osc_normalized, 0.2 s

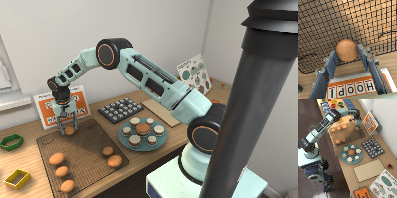R 656 258 42, 15 1 -99, 0 100 1, 51. Base. Camera -157 360 647, 69 -53 -50, -59 -80 3

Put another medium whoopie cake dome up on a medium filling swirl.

[-0.002, -0.010, 0.088, 0.000, 0.000, 0.000, 0.31, 0.000, 0.000, 0.000]
